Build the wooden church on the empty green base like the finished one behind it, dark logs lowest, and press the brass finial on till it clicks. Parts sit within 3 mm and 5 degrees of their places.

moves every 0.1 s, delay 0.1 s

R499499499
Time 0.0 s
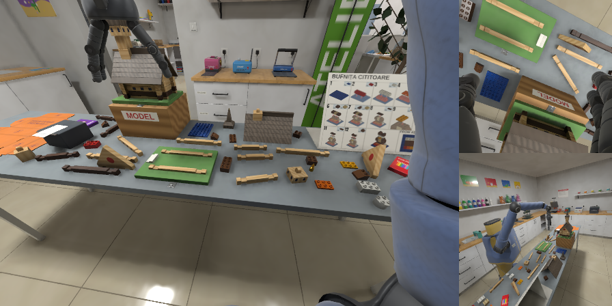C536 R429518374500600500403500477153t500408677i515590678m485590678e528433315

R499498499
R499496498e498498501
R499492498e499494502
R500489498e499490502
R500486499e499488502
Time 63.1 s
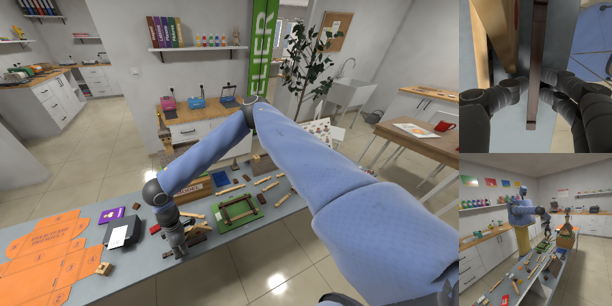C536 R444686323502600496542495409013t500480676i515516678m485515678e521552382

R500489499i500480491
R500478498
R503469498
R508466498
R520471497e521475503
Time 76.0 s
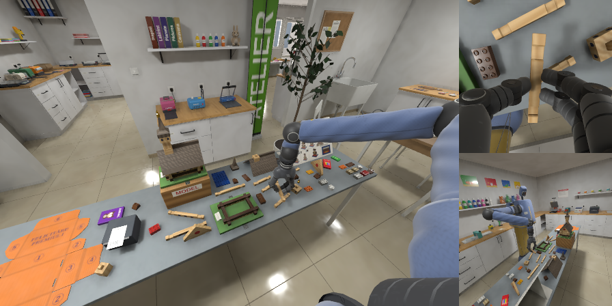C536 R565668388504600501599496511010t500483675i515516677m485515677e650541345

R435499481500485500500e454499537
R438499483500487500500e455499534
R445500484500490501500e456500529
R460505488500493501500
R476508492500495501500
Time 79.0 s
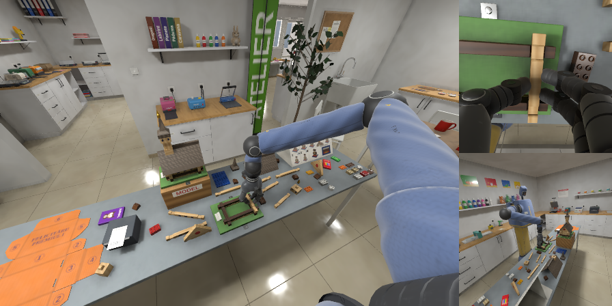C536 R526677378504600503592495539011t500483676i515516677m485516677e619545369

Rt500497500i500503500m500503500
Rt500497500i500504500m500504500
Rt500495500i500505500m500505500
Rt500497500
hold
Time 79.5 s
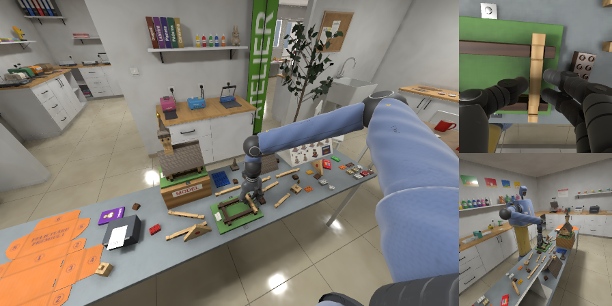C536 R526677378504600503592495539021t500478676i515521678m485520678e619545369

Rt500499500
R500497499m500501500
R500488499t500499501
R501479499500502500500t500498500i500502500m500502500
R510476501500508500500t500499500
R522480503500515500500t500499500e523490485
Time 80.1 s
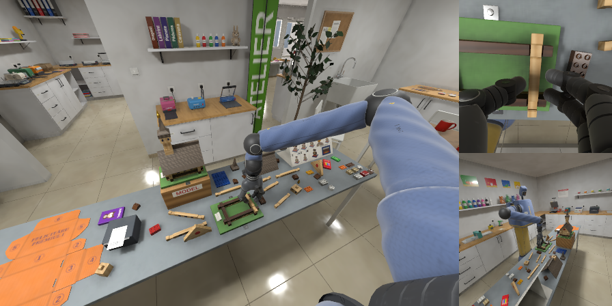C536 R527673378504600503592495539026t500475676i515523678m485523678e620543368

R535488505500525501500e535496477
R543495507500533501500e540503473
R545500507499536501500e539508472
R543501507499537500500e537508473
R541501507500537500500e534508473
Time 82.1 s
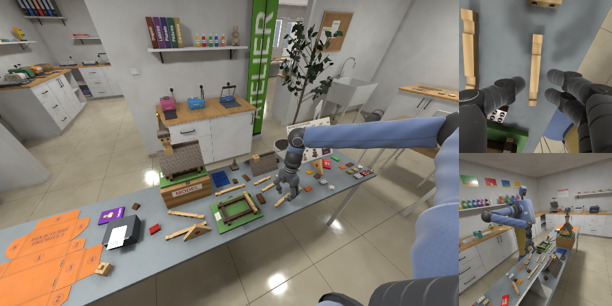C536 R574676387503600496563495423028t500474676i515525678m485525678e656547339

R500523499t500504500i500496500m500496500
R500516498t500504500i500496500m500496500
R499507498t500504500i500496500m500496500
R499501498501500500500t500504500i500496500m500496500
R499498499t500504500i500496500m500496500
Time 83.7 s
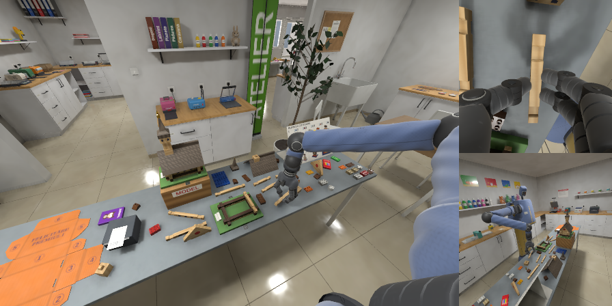C536 R574679386503600497564496423010t500484675i515516677m485516677e656548339

R469476491500488500500
R456483487500483500500
R447489485500479500500
R441492483500475500500e460493535
R439494482499472500500e457492536
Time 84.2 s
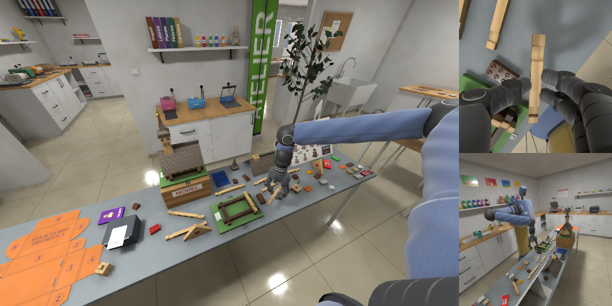C536 R556668382503600498582497442010t500484675i515516677m485516677e647543348

R438495481500470500500e451494536
R439496481500469500500e450496534
R439495482500469500500e448496532
R439495482499470500500e445497530
R439496482500473500500e444497527
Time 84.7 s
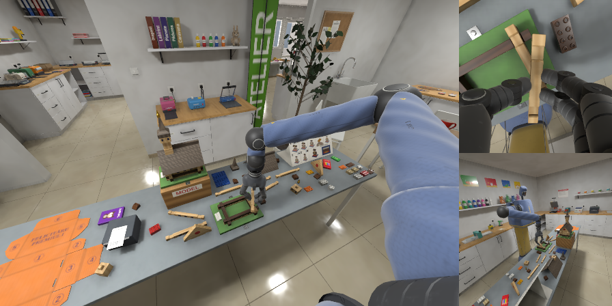C536 R525666372504600500600496493010t500484675i515516677m485516677e619539368

R440497482500476500500e442498524
R448502484500480500500e447503519
R457508487500485500500e457507515
R472514491500490501500
R486515494500494501500
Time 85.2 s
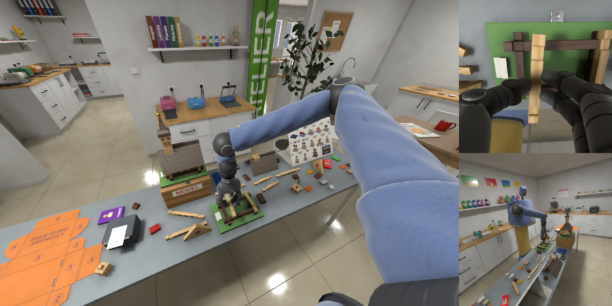C536 R499665365505600502595495532010t500484675i515516677m485516677e589538380

R495510497500497501500
hold
hold
hold
R498502500
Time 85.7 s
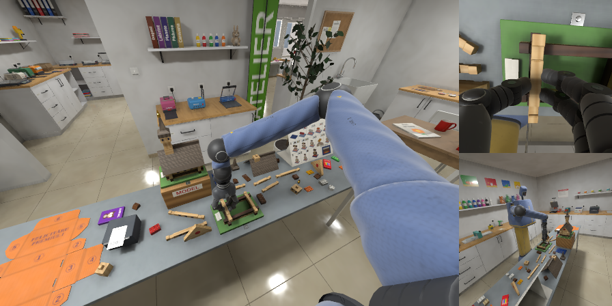C536 R493671363504600502592496539010t500484675i515516677m485516677e585542382

R497507501
R497509501
R498508500
R499507499
R500506499
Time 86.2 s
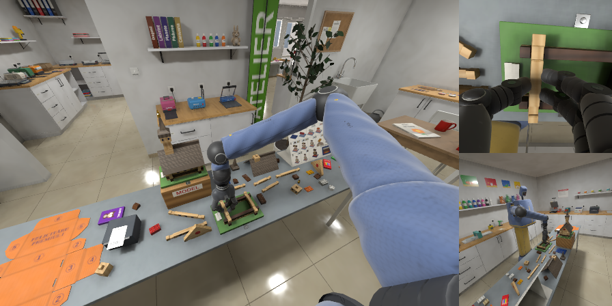C536 R492675364504600502592496539010t500484675i515516677m485516677e584544382

R500503499
hold
hold
Rt500513495i500490496m500490496
Rt500499500i500499500m500499500
Rt500499500i500501500m500501500
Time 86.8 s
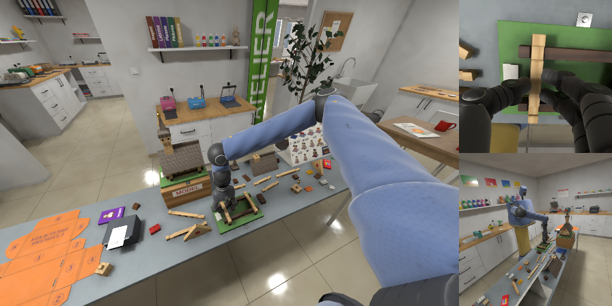C536 R492677364504600502592496539010t500484675i515516677m485516677e584546382

Rt500498500i500503500m500503500
Rt500498500i500504500m500504500
Rt500497500i500504500m500504500
hold
Rt500497500i500502500m500502500
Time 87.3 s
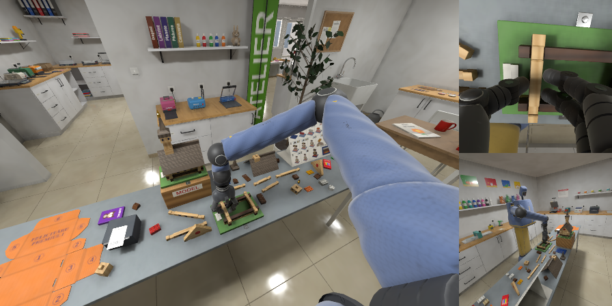C536 R492677364504600502592496539019t500479676i515520678m485520678e584546382

Ri500502500m500502500
Rt500498500
R499493499
R499484499500501500500
R495478498500507500500t500498500i500502500m500502500
R487478498500516500500e492484501
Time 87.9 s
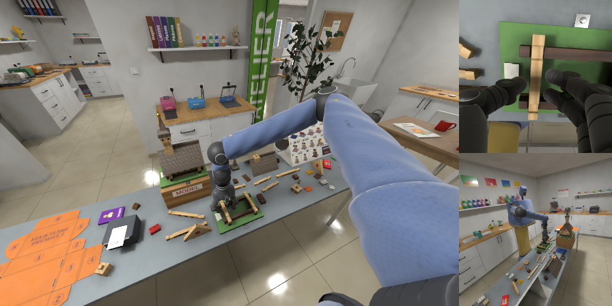C536 R492674364503600502592496539025t500476676i515523678m485523678e584544382

R478483498500525500500e478475503
R472490498500531501500e472482503
R471496498500534501500e476499503
R473499498500535501500e482510504
R475500498500535501500e484512504
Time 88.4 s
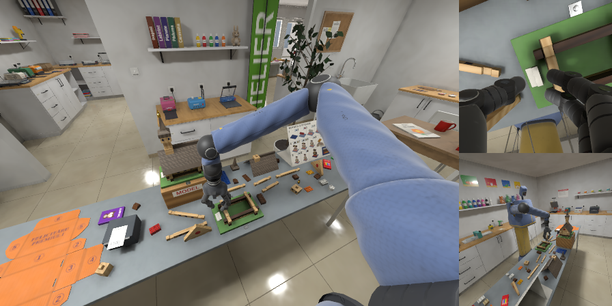C536 R483667363503600501600497500028t500474676i515525678m485525678e574536383

R476500498500535501500
R476501498500535501500
R476500498500535500500e481500502
R476500498500534500500e477490501
R475498498500534500500e479496501
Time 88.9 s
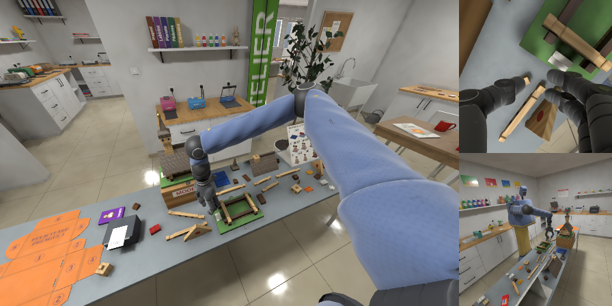C536 R470669363502600498580498440028t500474676i515525678m485525678e564541385

R475499498500535500500e485508502
R475500498500535500500e485514502
R473501498499535500500e481511501
R470501498499535500500e472497499
R472504498500531500500e474497499
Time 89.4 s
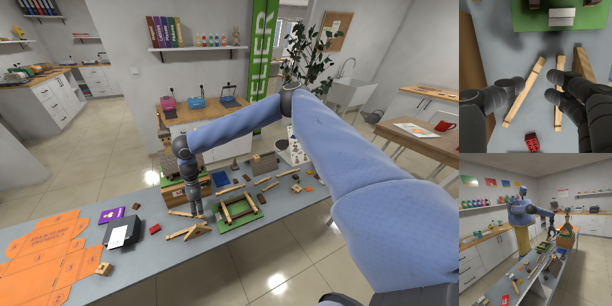C536 R455668362500600496523496403028t500474676i515525678m485525678e552542385

R478508498500523500500e482507500
R487509498500514500500
R495504500500506500500
hold
hold
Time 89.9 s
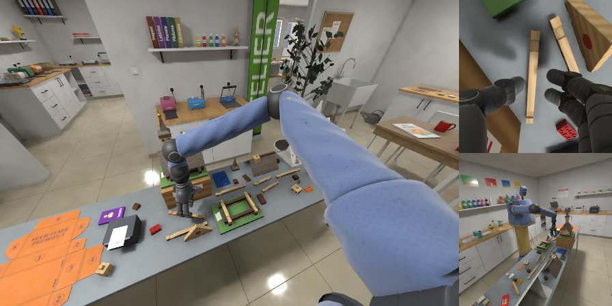C536 R446673362500600496486496401028t500474676i515525678m485525678e543544385

hold
hold
R498507500500501500500
R497516501
R498524500
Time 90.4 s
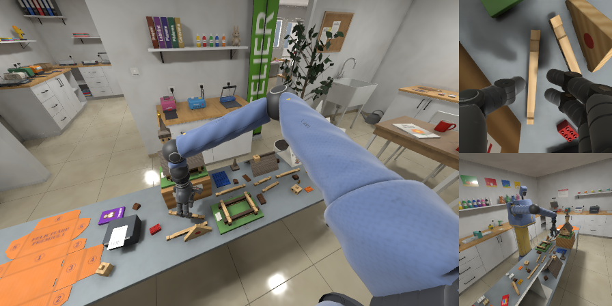C536 R446675362500600495485495401028t500474676i515525678m485525678e543545385

R499527500t500503500i500497500m500497500
R500524499t500504500i500496500m500496500
R500516500
R500507499t500504500i500496500m500496500
R499502498t500504500i500496500m500496500
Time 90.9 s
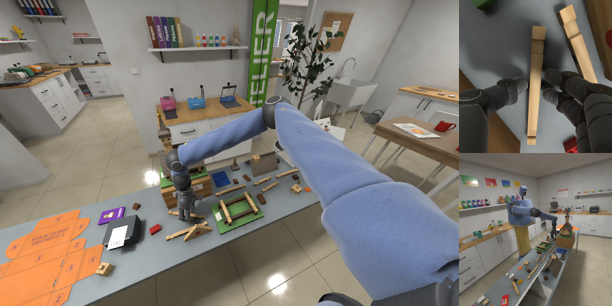C536 R446686363500600495485495401021t500478676i515521678m485521678e541554385

Ri500496500m500496500
Rt500504500i500496500m500496500
Rt500501500i500496500m500496500
Ri500500499m500499500
Rt500510496i500493497m500493497
R500499499t500521491i500485494m500485494
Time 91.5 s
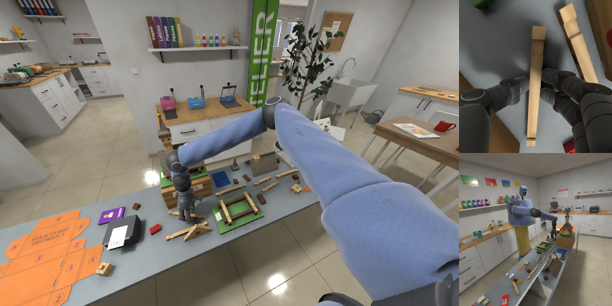C536 R446686363500600496485495401014t500481676i515517678m485517678e541554385

R500497499t500527486i500480491m500480490
R500488499m500480491
R500479499i500479491m500479491e503486500
R502471500500499500500e506478500
R507467501500497500500t500525488
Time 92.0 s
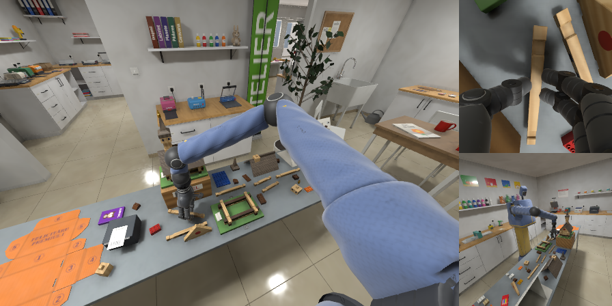C536 R446682363499600496485496401010t500484675i515516677m485516677e542551385

R516469504500495500500
R526476508500494500500
R536483511500492500500i500477490m500483493
R544486514500490499500
R551489515500487499500e549486496
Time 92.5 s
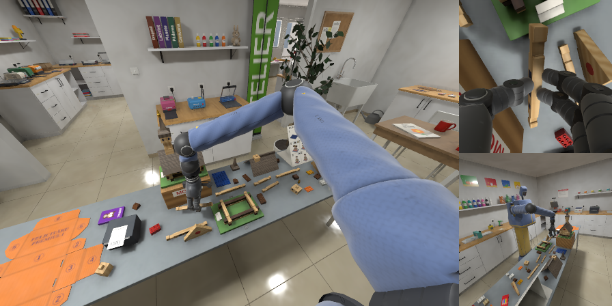C536 R459668367499600496497496400006t500487675i515517678m485513677e555540385

R556491517500485499500t500521489i500475489m500483492e552485493
R557492518500485500500e554485490
R558493517500485499500
R557492518500485499500
R555495517500486499500
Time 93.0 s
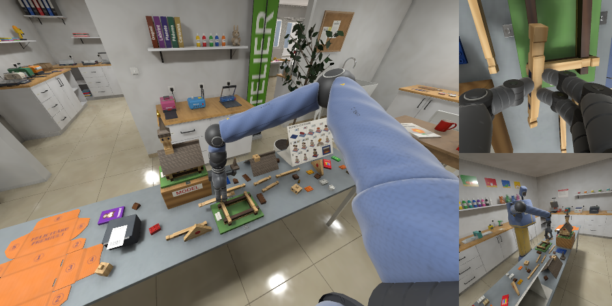C536 R489664376501600496523496403006t500487674i515518678m485513677e582531381

R549500515500489499500e545497486
R539507511500492499500e534501489
R525512507500495499500
R512514504500497499500
R504509501t500518490i500481491m500482491
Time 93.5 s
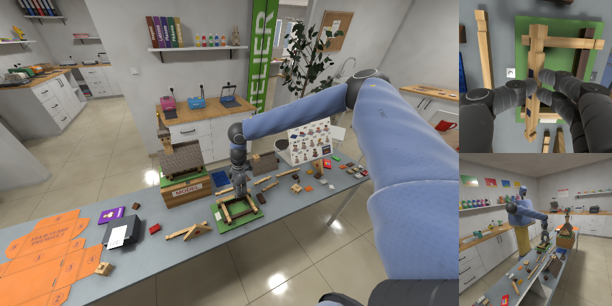C536 R509667383502600496539496408000t500491672i515513677m485512677e602531375

R500503499500500500500t500518491
hold
Ri500481491
hold
R500498500497501501500
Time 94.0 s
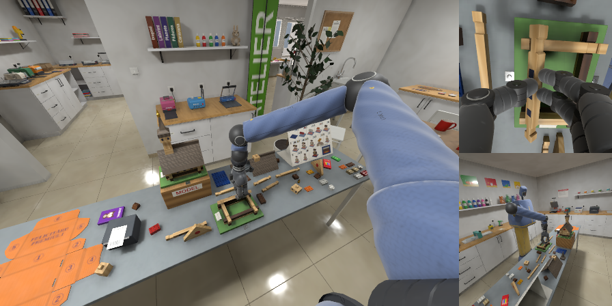C536 R510669383502600496539496408000t500492672i515513677m485513677e603533375

R500498501495501502500
R500498502493501503500
R499498501493501504500
hold
hold
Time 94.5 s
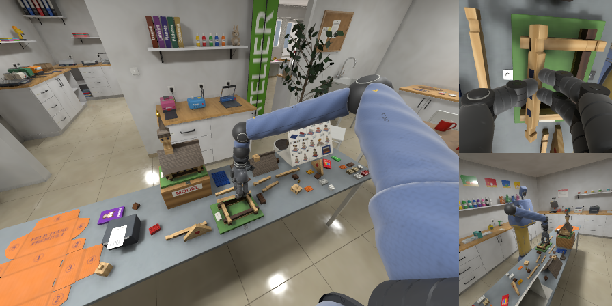C536 R510669384497599486538488408000t500492672i515513677m485513677e606535374

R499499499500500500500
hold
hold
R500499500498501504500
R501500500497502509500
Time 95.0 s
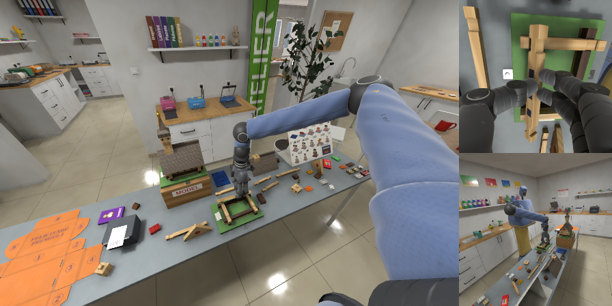C536 R510669384496599485538488408000t500492672i515513677m485513677e607535373

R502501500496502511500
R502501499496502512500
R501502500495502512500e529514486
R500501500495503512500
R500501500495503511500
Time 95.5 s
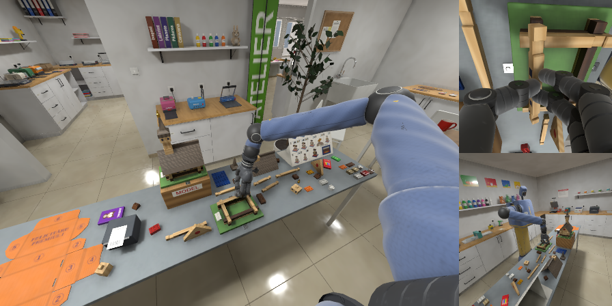C536 R510670384478595479537488408000t500495671i515513677m485505674e621541367

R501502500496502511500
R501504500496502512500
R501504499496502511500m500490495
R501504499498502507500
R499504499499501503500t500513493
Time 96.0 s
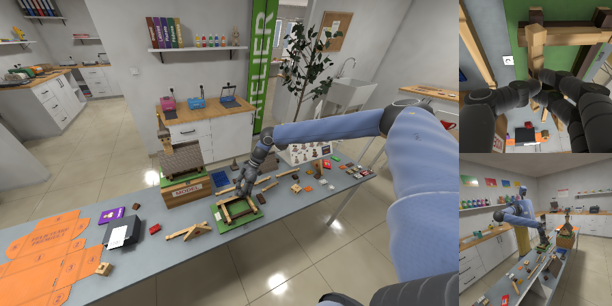C536 R510670385460587473536488407000t500496671i515513677m485505674e632549361

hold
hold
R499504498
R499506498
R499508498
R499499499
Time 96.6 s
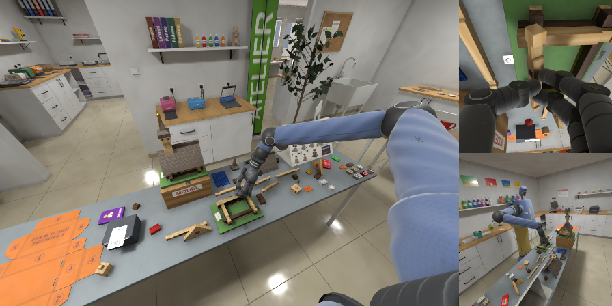C536 R510670385457586472535488407000t500496670i515513677m485505674e634550360

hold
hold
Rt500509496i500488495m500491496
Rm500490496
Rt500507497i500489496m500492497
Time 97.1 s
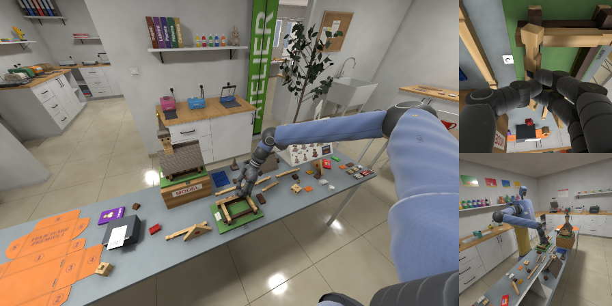C536 R510670385457586472535487407000t500498670i515508675m485506674e634550359

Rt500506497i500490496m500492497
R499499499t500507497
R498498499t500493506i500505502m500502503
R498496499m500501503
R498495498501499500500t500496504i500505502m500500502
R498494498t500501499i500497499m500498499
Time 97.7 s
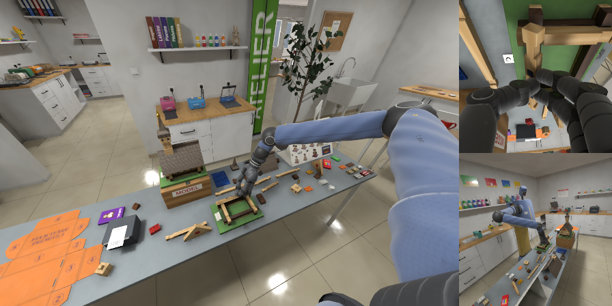C536 R510669385457586472535488407000t500493675i515511677m485508677e634550359

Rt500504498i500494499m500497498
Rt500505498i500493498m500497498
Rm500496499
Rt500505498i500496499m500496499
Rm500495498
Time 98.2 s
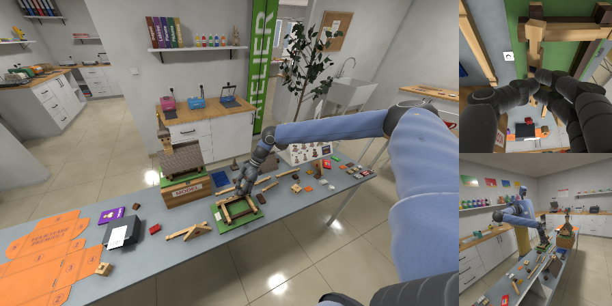C536 R510668385457586473536488407000t500494675i515508677m485507677e634549359

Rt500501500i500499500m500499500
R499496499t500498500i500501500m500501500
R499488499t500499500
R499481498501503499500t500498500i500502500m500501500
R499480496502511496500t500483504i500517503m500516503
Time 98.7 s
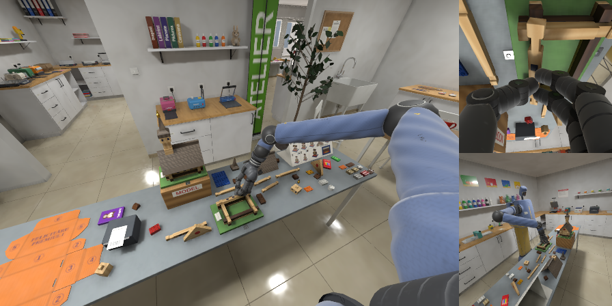C536 R510666384457586473536488407000t500493675i515508677m485507677e635548359

R500485494503518493500t500466504i500535503m500535503
R499491491504521493500t500454502i500541502m500542502
R497495490504522494500t500466499i500531500m500539498e507499494
R497499490505523495500t500476497i500523498e506501495
R497501490505523496500t500489498e506502496
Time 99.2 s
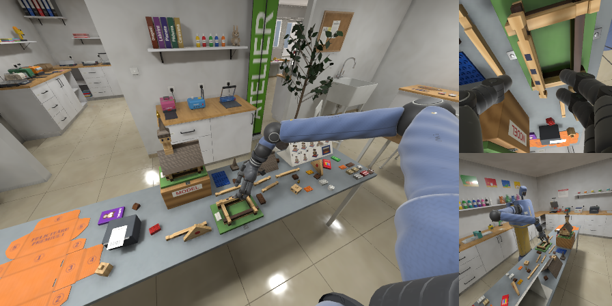C536 R509660382459591488509491401067t500454679i515544680m485543681e640546355

R498502490505523498500e505505496
R498502491505523499500e501505499
R498503491505522500500
R497503491506522501500
R497503491506523502500
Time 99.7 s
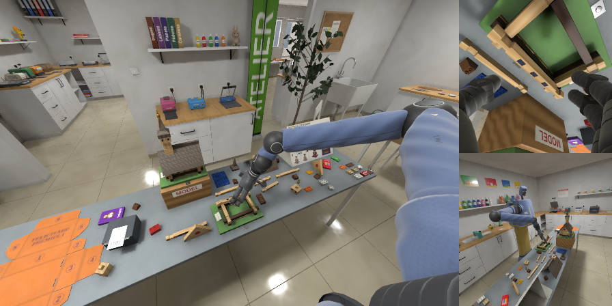C536 R508662378465592514463501407100t500439677i515560678m485561678e640548355

R497504491506523502500
R498504491507522503500e490509508
R498505491507522505500e490510508
R497506491507522506500e488512509
R498507491507521507500e484514510
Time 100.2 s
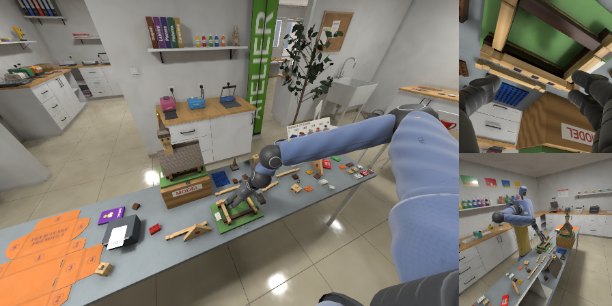C536 R508664375470587538429507430100t500438677i515561678m485561678e635552359

R497508492508519507500
R498510494507516507500
R498503497504509504500
hold
hold
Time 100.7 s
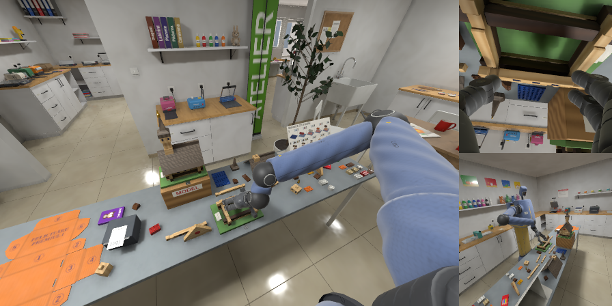C536 R508668373475579556411503455100t500438677i515561678m485561678e626559365

hold
hold
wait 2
R498498499
hold
hold
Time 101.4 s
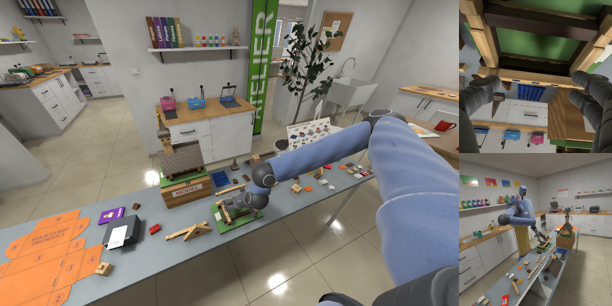C536 R507668373475579556411503455100t500438677i515561678m485561678e625559365

hold
Rt500494500i500505500m500505500
Rt500477498i500522498m500522498
Rt500458490i500539491m500542491
Rt500455484i500543486m500546485
Rt500466482i500537484m500533485
Rt500482488i500522488m500520489
